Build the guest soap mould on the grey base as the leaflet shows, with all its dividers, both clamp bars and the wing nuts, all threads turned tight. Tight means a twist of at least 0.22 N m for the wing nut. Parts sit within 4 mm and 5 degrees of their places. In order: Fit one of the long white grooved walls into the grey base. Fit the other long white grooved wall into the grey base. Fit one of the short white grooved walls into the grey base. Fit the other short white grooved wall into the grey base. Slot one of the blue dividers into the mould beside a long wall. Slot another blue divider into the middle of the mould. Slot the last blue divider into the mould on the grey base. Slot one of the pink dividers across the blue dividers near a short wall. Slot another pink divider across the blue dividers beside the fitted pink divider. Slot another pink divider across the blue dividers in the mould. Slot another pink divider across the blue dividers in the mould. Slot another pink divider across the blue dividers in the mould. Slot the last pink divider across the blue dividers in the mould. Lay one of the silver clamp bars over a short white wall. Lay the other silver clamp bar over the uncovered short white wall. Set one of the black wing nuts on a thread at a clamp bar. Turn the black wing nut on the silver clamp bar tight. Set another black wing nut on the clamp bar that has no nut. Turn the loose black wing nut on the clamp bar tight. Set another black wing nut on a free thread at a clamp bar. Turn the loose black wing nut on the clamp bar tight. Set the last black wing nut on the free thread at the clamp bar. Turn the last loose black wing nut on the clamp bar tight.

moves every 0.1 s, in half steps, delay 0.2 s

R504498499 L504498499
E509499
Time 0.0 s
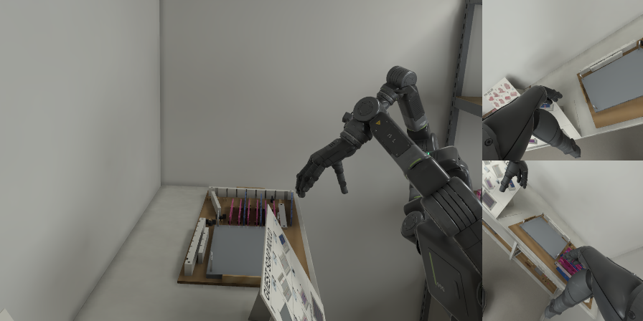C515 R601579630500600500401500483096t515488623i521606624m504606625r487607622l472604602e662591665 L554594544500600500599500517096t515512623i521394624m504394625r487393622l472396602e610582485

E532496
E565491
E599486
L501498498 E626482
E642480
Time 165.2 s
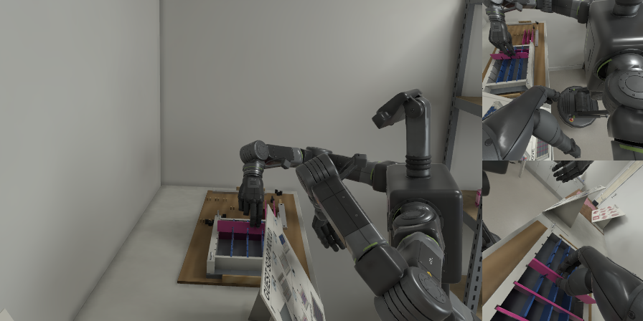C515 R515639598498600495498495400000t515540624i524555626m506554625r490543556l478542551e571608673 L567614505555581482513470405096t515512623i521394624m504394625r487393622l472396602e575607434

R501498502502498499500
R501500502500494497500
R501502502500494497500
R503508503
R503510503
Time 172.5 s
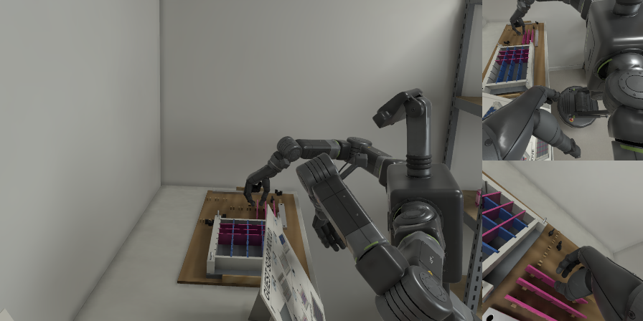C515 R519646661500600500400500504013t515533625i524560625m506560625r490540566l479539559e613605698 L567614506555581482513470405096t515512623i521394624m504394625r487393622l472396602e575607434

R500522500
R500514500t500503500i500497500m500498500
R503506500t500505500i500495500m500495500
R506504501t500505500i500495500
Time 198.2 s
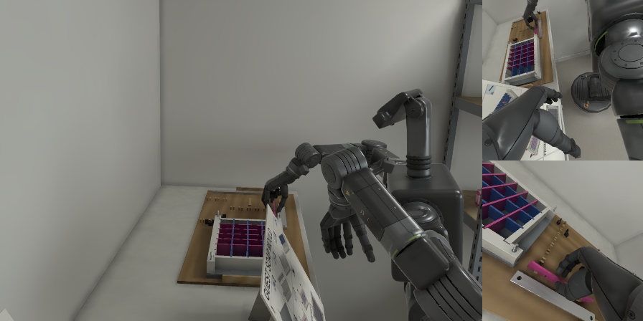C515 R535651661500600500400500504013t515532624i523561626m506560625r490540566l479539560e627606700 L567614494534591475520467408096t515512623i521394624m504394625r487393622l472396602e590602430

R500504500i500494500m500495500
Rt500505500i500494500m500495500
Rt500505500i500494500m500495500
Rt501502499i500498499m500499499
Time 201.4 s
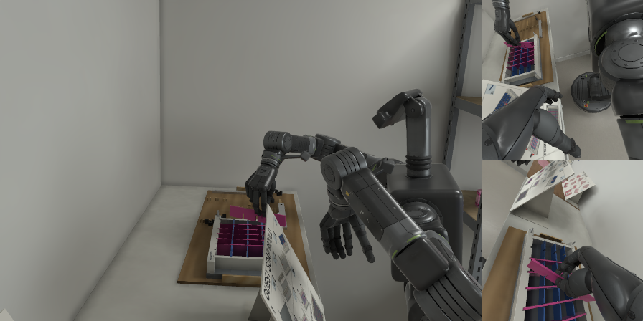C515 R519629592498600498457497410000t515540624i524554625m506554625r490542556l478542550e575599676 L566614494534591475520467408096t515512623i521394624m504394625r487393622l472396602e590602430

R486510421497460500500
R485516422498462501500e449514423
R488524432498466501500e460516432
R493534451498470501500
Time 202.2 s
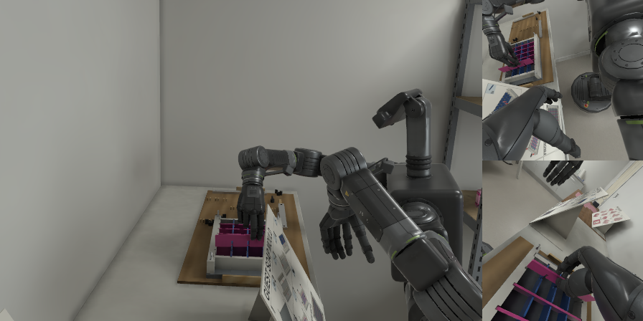C515 R514637569500600496498496400000t515540624i524554625m506554625r490542556l478542550e559605655 L566614494534591475520467408096t515512623i521394624m504394625r487393622l472396602e590602430

hold
R504498502
hold
R503502503498502501500
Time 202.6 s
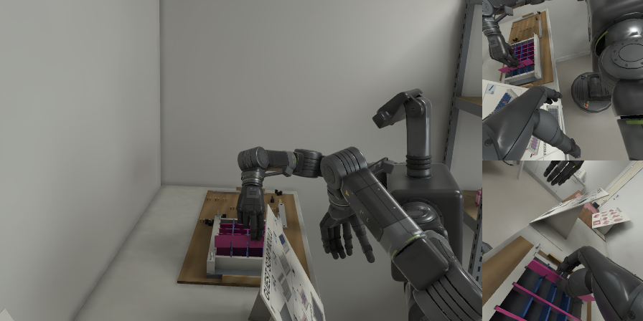C515 R514637569499600495498495400000t515540624i524554625m506554625r490542556l478542550e559606655 L566614494534591475520467408096t515512623i521394624m504394625r487393622l472396602e590602430

R503510503495506504500
R503512503497506505500
R503506503498504504500
Rt502510497i498493498m499494497r500501499
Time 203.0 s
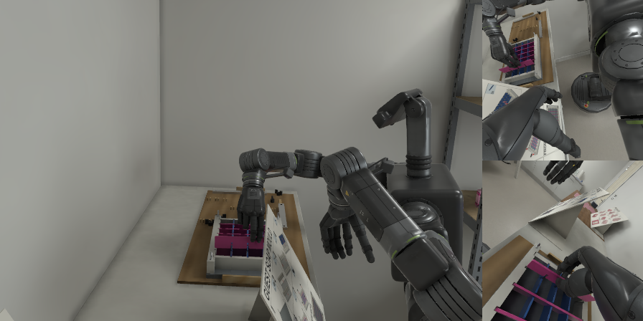C515 R514639569497600494496493400000t515540624i524554625m506554625r490542556l478542550e560607657 L566614494534591475520467408096t515512623i521394624m504394625r487393622l472396602e590602430

hold
hold
hold
hold
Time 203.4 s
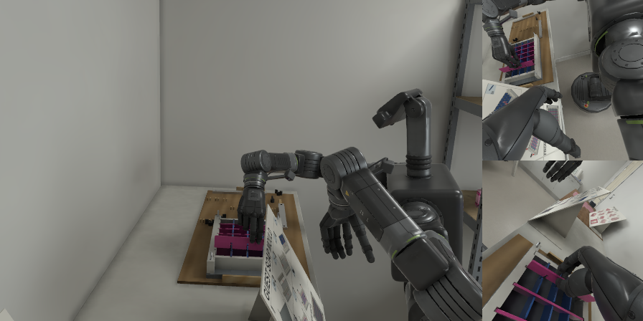C515 R514639569497600494495493400000t515539624i524553626m506554625r490543555l478542550e560607657 L566614494534591475520467408096t515512623i521394624m504394625r487393622l472396602e590602430

R505498503
hold
hold
hold
R501498502499500498500
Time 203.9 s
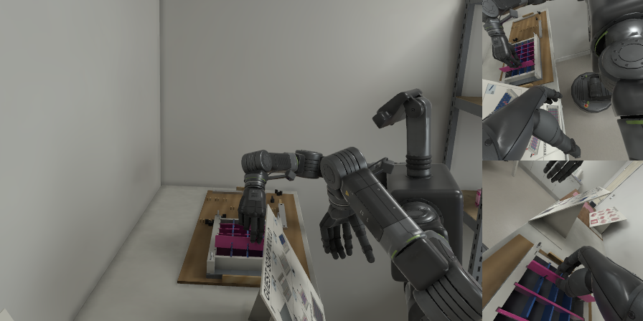C515 R515639570497600494495493400000t515539624i524553626m506554625r490543555l478542550e561607657 L566614494534591475520467408096t515512623i521394624m504394625r487393622l472396602e590602430

R500498500501500494500
R500500500502500493500
R502504499
R501508502
R503508503
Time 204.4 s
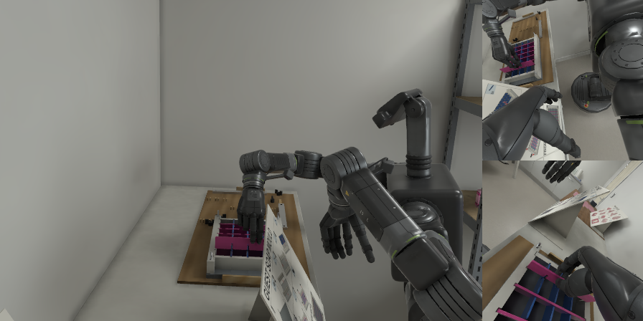C515 R515640569500600494495494400000t515539624i524553626m506554625r490543555l478542550e560608656 L566614494534591475520467408096t515512623i521394624m504394625r487393622l472396602e590602430

R503504503
hold
hold
R501510502
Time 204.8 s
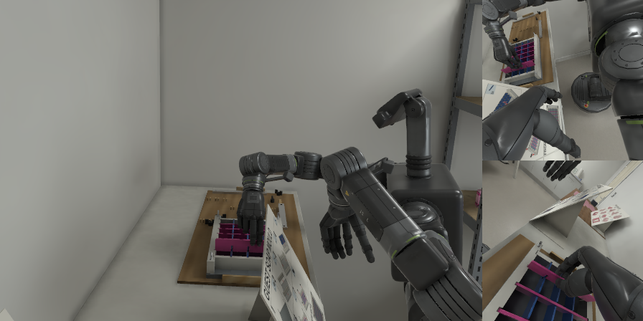C515 R515641569500600494495494400000t515539624i524553626m506554625r490543555l478542550e560608656 L566614494534591475520467408096t515512623i521394624m504394625r487393622l472396602e590602430

R501520502502500499500
R501526502
R502522499
R501520502
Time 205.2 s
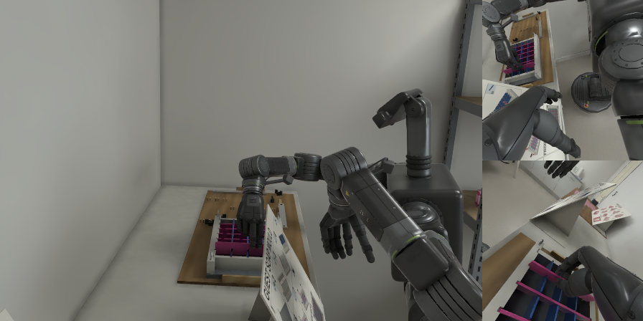C515 R515644569501600495495495400000t515539624i524553626m506554625r490543555l478542550e560610656 L566614494534591475520467408096t515512623i521394624m504394625r487393622l472396602e590602430

R501518502e500502500
R501514502
R501510502
hold
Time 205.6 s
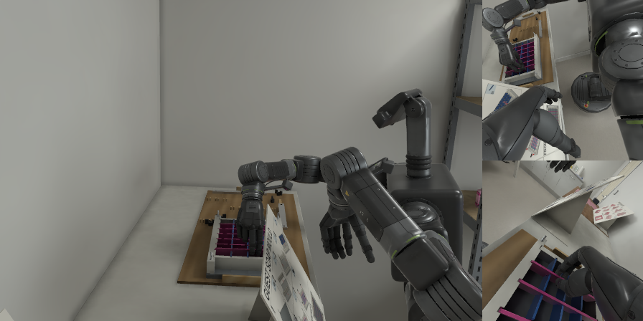C515 R515648569501600495495495400000t515539624i524553626m506554625r490543555l478542550e560612656 L566614494534591475520467408096t515512623i521394624m504394625r487393622l472396602e590602430

Rt501511496i498494497m500495498
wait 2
Rt501506499i500497499m500498499
R501498502t500499500i501500500m499500500
Ri500501500m500501500
Rt500498500i500501500m500502500
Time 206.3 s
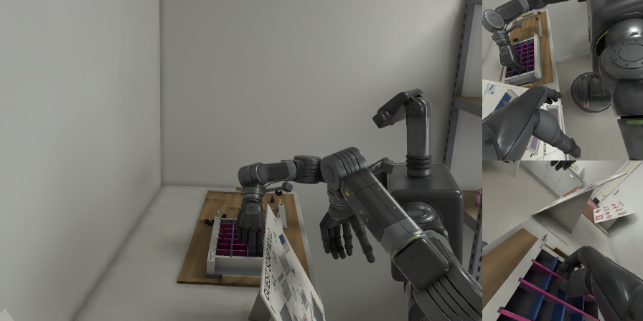C515 R515649569501600495495495400001t514538625i524554625m506554625r490543555l478542550e560612656 L566614494534591475520467408096t515512623i521394624m504394625r487393622l472396602e590602430

Rt500498500i500502500m500502500
Rt500497500i500503500m500503500
Rt501496500i500506500m500505500r500499504l500498503
Rl500499503
Rm501503500r500498507l501498506
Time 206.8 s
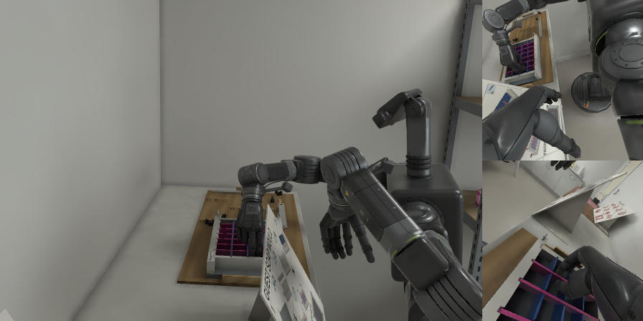C515 R515649569501600495495495400007t514535624i523557625m506558625r490543556l478542550e560612656 L566614494534591475520467408096t515512623i521394624m504394625r487393622l472396602e590602430

R503484500r500499504l501499503
R503460500
R501440502r500500502l500500502
R501430502
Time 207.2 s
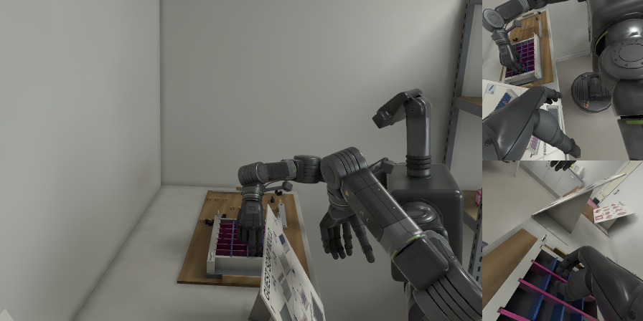C515 R515648569501600495495495400014t515533624i523561625m506561625r490541562l479540556e560611656 L566614494534591475520467408096t515512623i521394624m504394625r487393622l472396602e590602430

R504442502r500500502
R504466502r500500502l500500502
R501490502502500499500
R501498502
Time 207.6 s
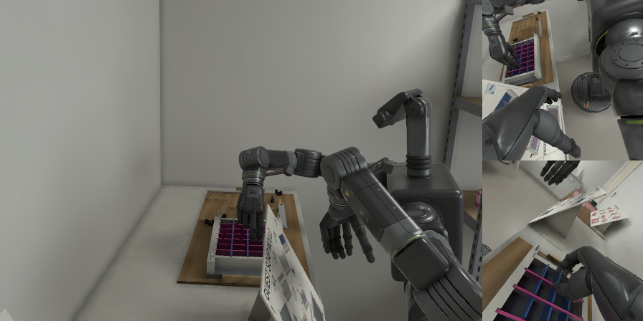C515 R515636569500600495495495400014t515533624i523561625m507561625r490541564l478540558e559606655 L566614494534591475520467408096t515512623i521394624m504394625r487393622l472396602e590602430

hold
Ri500501500
Rt500495501i500507502m499497498
Rt499482503i498521503m499486485
Rt500467501i497534501m499482468
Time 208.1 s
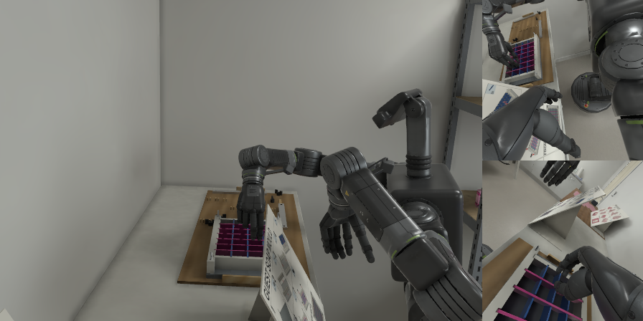C515 R515636569501600496495496400014t515533624i523561625m507561625r490541566l478539559e559605655 L566614494534591475520467408096t515512623i521394624m504394625r487393622l472396602e590602430

Rt500463497i493535496m500489460
Rt501473496m501497469
Ri495510497m501499485
Ri498503499m500499494
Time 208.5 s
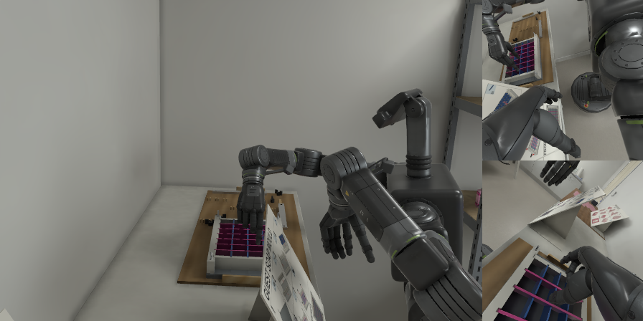C515 R515636569501600496495496400060t515497625i518600626m505543586r490541566l478539559e559605655 L566614494534591475520467408096t515512623i521394624m504394625r487393622l472396602e590602430

Rm500500496
hold
R502498506500502500500t500502501i500498501
R509498529500512500500t500508501i500492501
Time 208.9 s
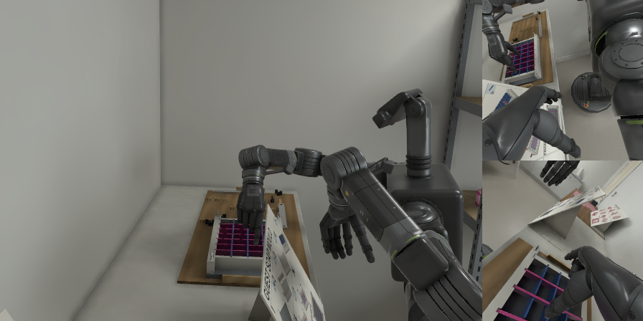C515 R515636569501600496495496400072t515488623i515606624m506543575r490541566l478539559e559605655 L566614494534591475520467408096t515512623i521394624m504394625r487393622l472396602e590602430

R516498557501524502500t500512501i500489501e534490563
R522498580501534502500t500513501i500488500e550486583
R526498590501538502500i500487491e559488586
R527498595500540500500i500486485e567488584
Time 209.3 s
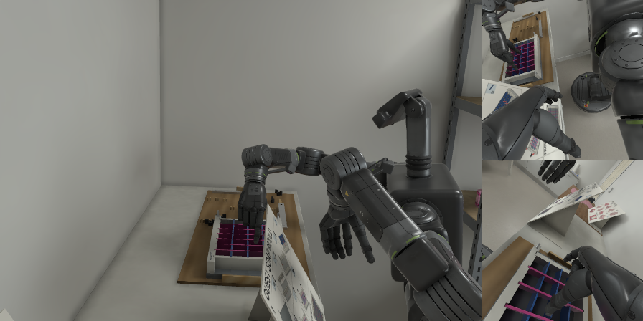C515 R516636574501600496487496401061t515494624i515597625m506544574r490541566l478539559e562605661 L566614494534591475520467408096t515512623i521394624m504394625r487393622l472396602e590602430

R525498593500538500500t500501497i501489484e569492578
R525496593501540502500t500505493i501490491
R525500593503540500500t500510485i501491497
R525498593502540499500t500510484i500496500
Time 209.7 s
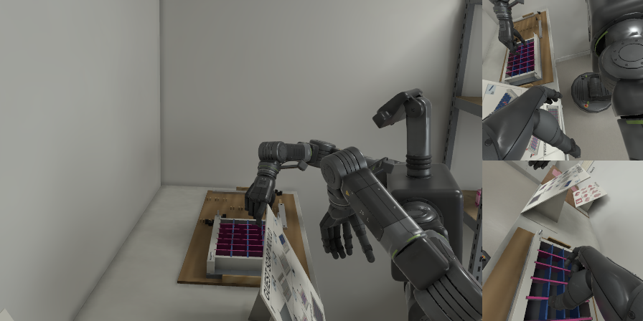C515 R521636592499600496461496408042t515504625i516579611m506544574r490541566l478539559e576602677 L566614494534591475520467408096t515512623i521394624m504394625r487393622l472396602e590601430

R525498596502540499500t500510488i500497500
R525498596503540500500t501510495
R525500596503540500500t500503501i501494498m500500499l501500500e581494542
R524500595502540499500t500499500i500499500m501500500e584496539
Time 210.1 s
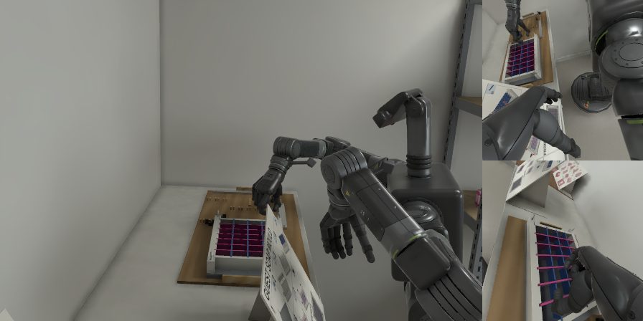C515 R526636610498600498438497422026t516516608i517571608m506544574r490541566l478539559e591602689 L566614494534591475520467408096t515512623i521394624m504394625r487393622l472396602e590601430

R524502595502540499500t501502499i500501500m500500501e581500532
R524504595502540499500m500500501e579504526
R525506593502538499500t501506498i501495498m500500499r500500499l500500499
R525508593502540499500t500501500i500501500m500500499r500500501l500499500
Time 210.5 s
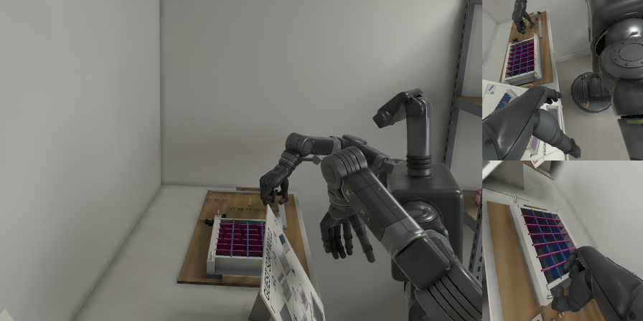C515 R532636631498600500417498445020t517522607i517569608m506544574r490541566l479540559e612602697 L567614494534591475520467408096t515512623i521394624m504394625r487393622l472396602e590602430

R522512593503540500500r500500501
R522516593502540499500i499503501m500500501l500500501
R523522590502540499500
R522532586502540499500
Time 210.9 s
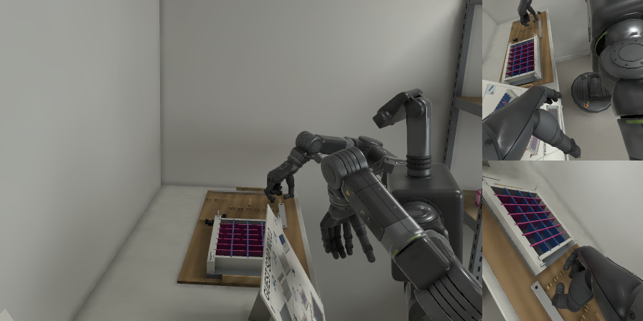C515 R537638647498600501406498466017t517524606i517569607m506544574r490540566l479539559e624604700 L567614494534591475520467408096t515512623i521394624m504394625r487393622l472396602e590602430

R520544577502538499500
R513550557502532499500
R506548532502524499500
R500530510
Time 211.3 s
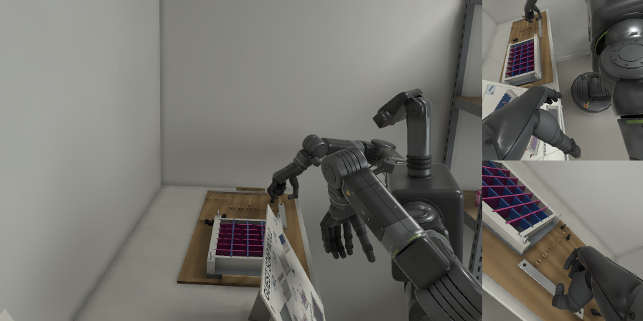C515 R542644664499600502400499492018t517524606i517570608m506544575r490541566l479539560e636606700 L567614494534591475520467408096t515512623i521394624m504394625r487393622l472396602e590602430

R500512503502504499500
hold
hold
hold
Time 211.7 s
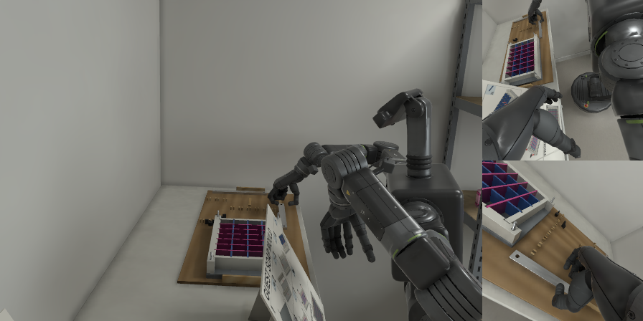C515 R543651668500600502400500503018t517524606i517570608m506544575r490541566l479539560e639607700 L567614494534591475520467408096t515512623i521394624m504394625r487393622l472396602e590602430

hold
R499500498
R496500498
R496502498
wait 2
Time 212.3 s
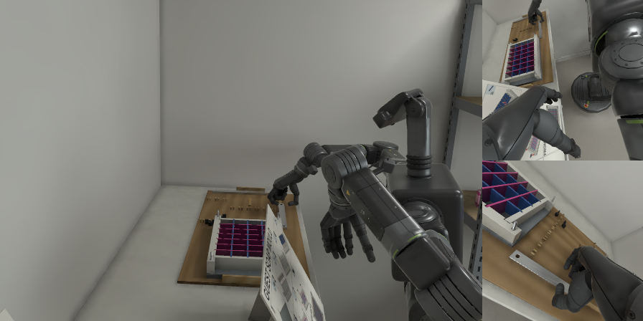C515 R543651668500600503400500503018t517524606i517570608m506544575r490541566l479539560e638607700 L567614494534591475520467408096t515512623i521394624m504394625r487393622l472396602e590602430

hold
R500512500
R500526500
R500534500
R497534500
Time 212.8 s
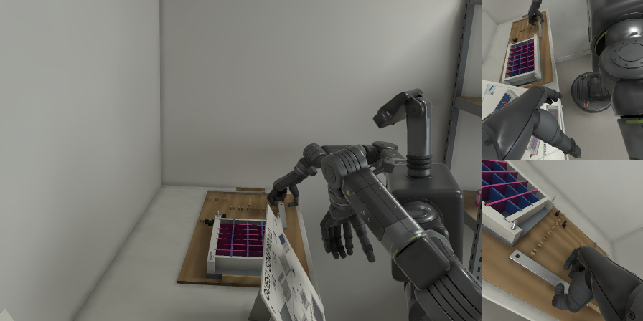C515 R543653668500600502400500503018t517524606i517570608m506544575r490541566l479539560e638607700 L567614494534591475520467408096t515512623i521394624m504394625r487393622l472396602e590602430

R498532501
R500528500
R500520500
R499514498t500503500i500497500
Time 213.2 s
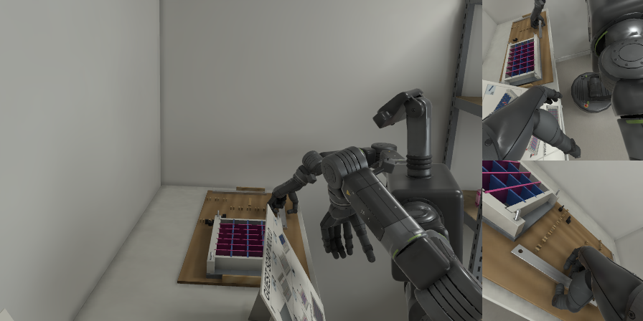C515 R542659668500600502400500503018t517524606i517570608m506544575r490541566l479539560e638609700 L567614494534591475520467408096t515512623i521394624m504394625r487393622l472396602e590602430

R500508500t501505500i501495500
R500506500
Rt500503500i500495500
Ri500495500
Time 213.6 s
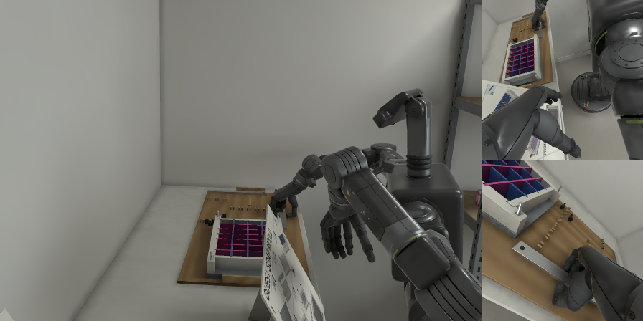C515 R542662668500600503400500503013t517527607i517566608m506544575r490541566l479539560e638609700 L567614494534591475520467408096t515512623i521394624m504394625r487393622l472396602e590602430

Rt500502500i501495500
Rt500499499i500499499
Rt500503498i501496498m500500498r500500498l500500498
Rt500507497i501493496m500500497r500500497
Rt501508497m500500497l501500497
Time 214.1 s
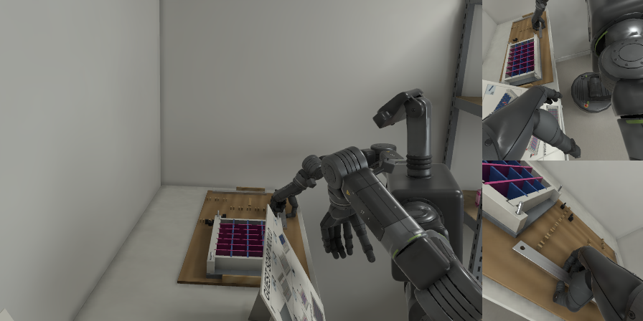C515 R542662668500600502400500503010t517528606i518563608m506544575r490541566l479539560e638609700 L567614494534591475520467408096t515512623i521394624m504394625r487393622l472396602e590602430

R500486500t501509497i502490496m500500497r500500497
R500466500500498500500m500500497r500500497l501501497
R497448500500488500500m500500497r500500497
R495442497500474500500m500500497r500500497l500500498
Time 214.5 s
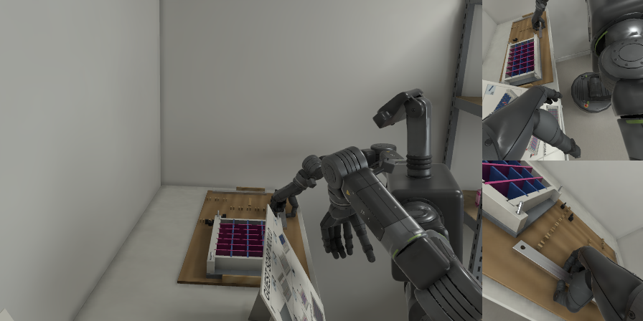C515 R543662668500600502400500503008t518530606i518562608m507544571r490541563l479539557e638609700 L567614494534591475520467408096t515512623i521394624m504394625r487393622l472396602e590602430

R490444490500462500500m500500497r500500497l500500498
R484448484500458500500
R479454478500458500500m500500497r500501497l500501498e470484501
R476460474497458500500
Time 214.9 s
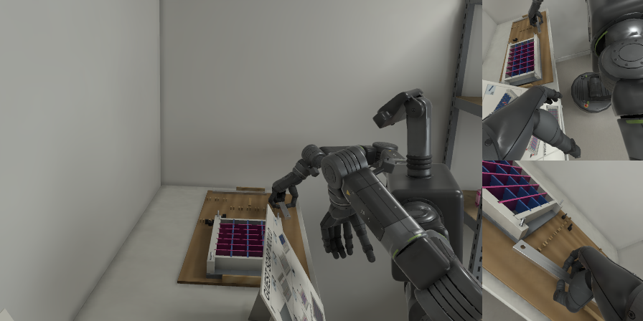C515 R542652667500600503401500488008t518531606i519562608m507544567r490540559l479540554e638608700 L567614494534591475520467408096t515512623i521394624m504394625r487393622l472396602e590602430

R472464469497458500500
R469472466499458498500i501489494m500501498r499501499l500501499
R467476463500458500500
R465480461500458500500
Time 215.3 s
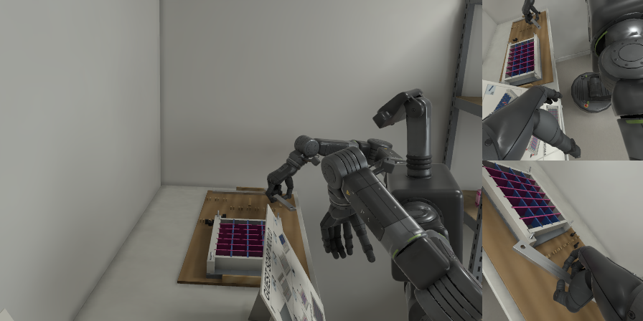C515 R537644662499600501408500460007t518531606i519562609m507544564r491541557l479541552e631605700 L567614494534591475520467408096t515512623i521394624m504394625r487393622l472396602e590602430

R465482461500458500500
R465486461500458500500
R465488461499458498500
R465490461499458498500
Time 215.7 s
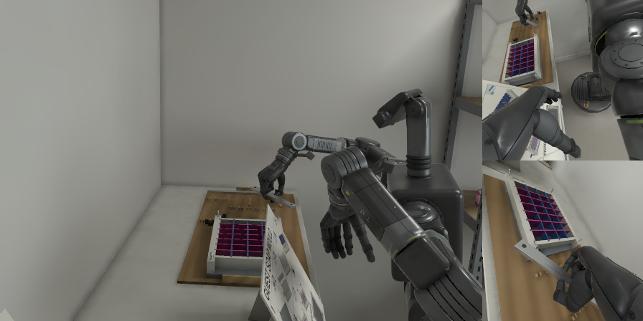C515 R530640655499600501423500436008t518531606i518562608m507545563r490542556l478542551e618604699 L567614494534591475520467408096t515512623i521394624m504394625r487393622l472396602e590602430

R464492460500458500500
R466494458498458501500
R466496458500458500500
R465496461500458500500e427496462
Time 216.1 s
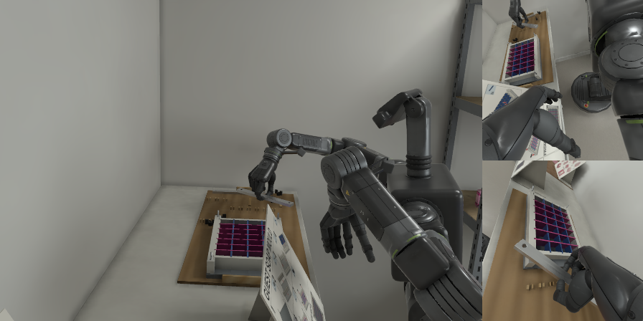C515 R523638647499600501445500416008t518531606i518562608m507545563r490542556l478542551e605604695 L567614494534591475520467408096t515512623i521394624m504394625r487393622l472396602e590602430

R465496461500458500500e429494458
R465500461500458500500e430496454
R469508463500460500500
R477522472500462500500
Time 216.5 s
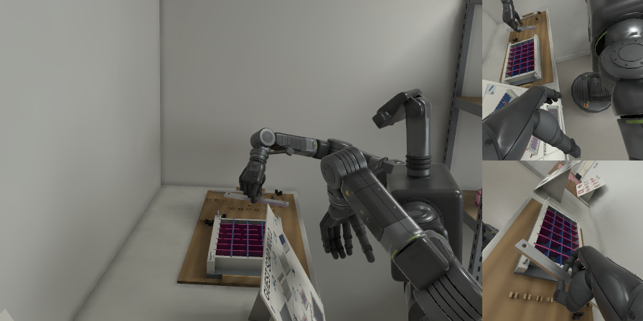C515 R515638638500600500475500403008t518531606i518562608m507545563r490542556l478542551e587604686 L566614494534591475520467408096t515512623i521394624m504394625r487393622l472396602e590602430

R486524483500472500500
hold
hold
R504496502500500500500
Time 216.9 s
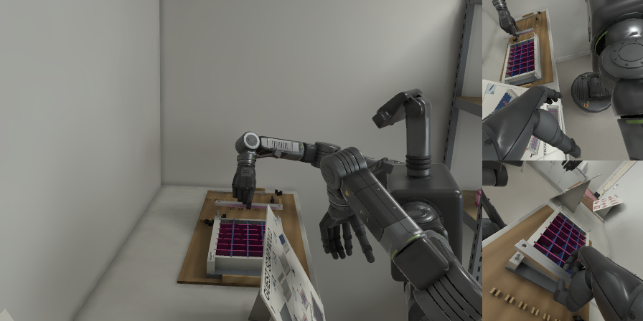C515 R510642634500600500497500400008t518531606i518562608m507545563r490542556l478542551e579606680 L566614494534591475520467408096t515512623i521394624m504394625r487393622l472396602e590602430

hold
R503498500
R501506502493494501500
R503512503488490502500
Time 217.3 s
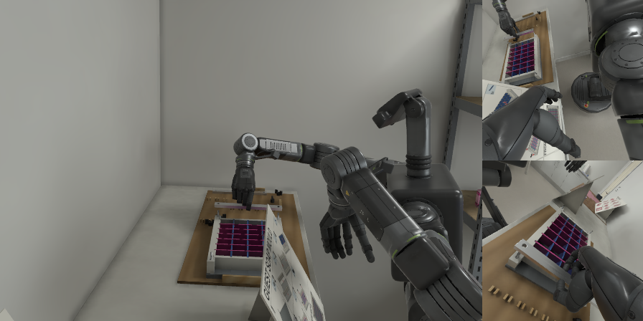C515 R510642633500600500498500400008t518531606i518562608m507545563r490542556l478542551e579606680 L566614494534591475520467408096t515512623i521394624m504394625r487393622l472396602e590602430

R503512503490492500500
hold
hold
hold
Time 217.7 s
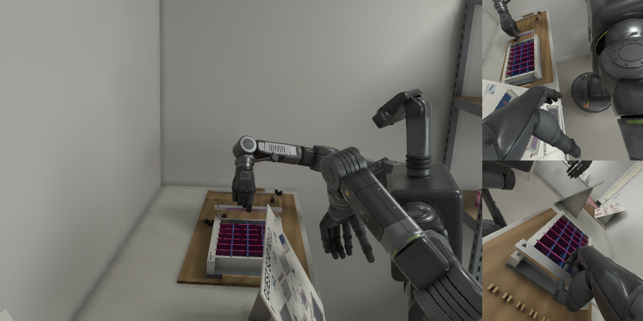C515 R510644633500600495503495400008t518531606i518562608m507545563r490542556l478542551e579608680 L566614494534591475520467408096t515512623i521394624m504394625r487393622l472396602e590602430

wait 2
R504496502
hold
R504496502
hold
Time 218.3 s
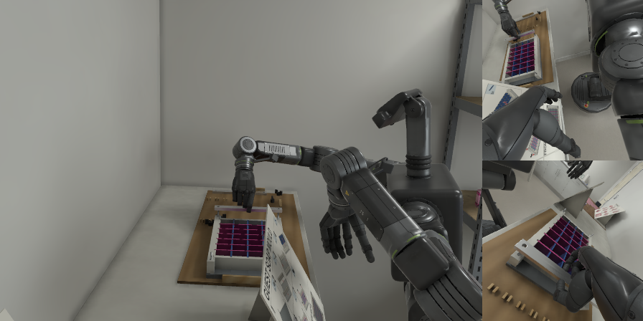C515 R510644633500600494503494400008t518531606i518562608m507545563r490542556l478542551e579608680 L566614494534591475520467408096t515512623i521394624m504394625r487393622l472396602e590602430

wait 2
R503500500498500501500
R503502500
R503504500
R501506502t500507497i503489493r500501499
R501508502
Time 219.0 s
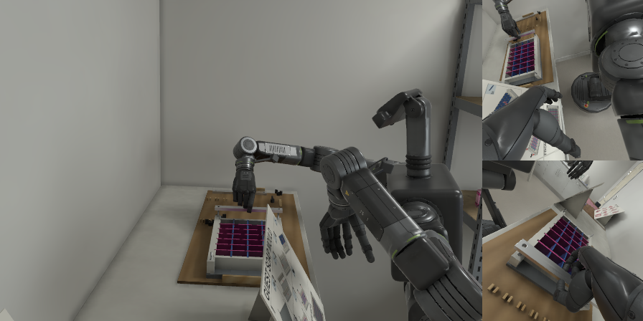C515 R510644633499600494503494400008t518531606i518562608m507545563r490542556l478542551e579609680 L566614494534591475520467408096t515512623i521394624m504394625r487393622l472396602e590602430

R501506502
hold
hold
hold
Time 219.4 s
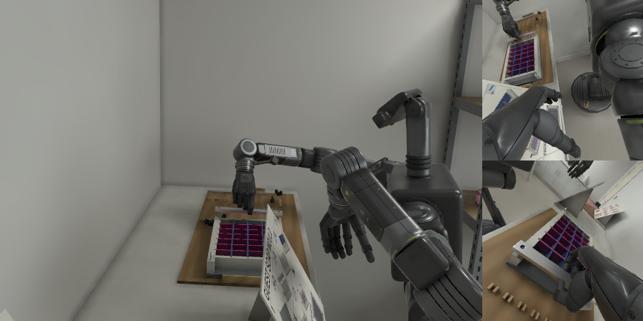C515 R510646633499600494503494400008t519531606i520562608m507545563r490543556l478542551e579610680 L566614494534591475520467408096t515512623i521394624m504394625r487393622l472396602e590602430

R503492500
R501486502
R501484502500502497500
R503488503499504496500
R503492500
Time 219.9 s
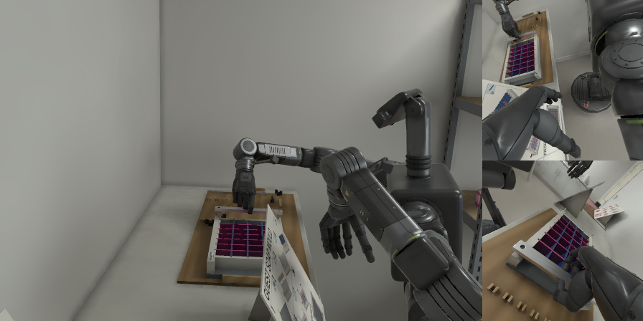C515 R510645633499600494503494400008t519531606i520562608m507545563r490543556l478542551e579609680 L566614494534591475520467408096t515512623i521394624m504394625r487393622l472396602e590602430

hold
hold
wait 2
R501500502501504502500
R501500502503506503500
